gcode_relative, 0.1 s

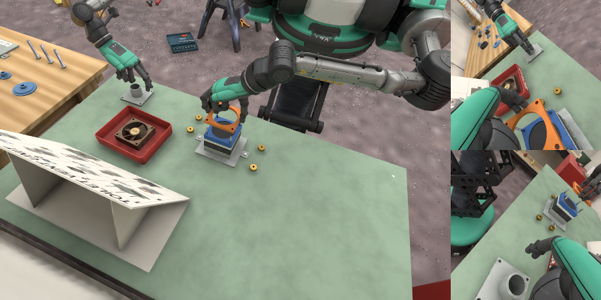R 318 -547 884, 1 1 -100, 8 100 1, 96, tips 15 -12 123, 23 106 124, 6 106 126, -10 40 66, -22 39 60. L 423 -195 961, 1 -1 -100, 9 100 -1, 79, tips 15 -1 125, 23 -94 126, 6 -94 125, -10 -43 56, -22 -42 51. Camera 878 -85 1421, -59 -13 -80, -30 95 7

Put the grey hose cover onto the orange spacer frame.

T1 G91 G1 X0.4 Y-0.7 Z-9.7 A0.0 B0.0 C0.0 S93.4
T1 M100 (thumb) 0.0 4.3 0.6
T1 M100 (index) 0.0 -2.3 0.6
T1 M100 (middle) 0.0 -1.7 0.0
T2 G91 G1 X0.1 Y-0.3 Z-4.8 A-0.3 B-0.2 C0.2 S63.7
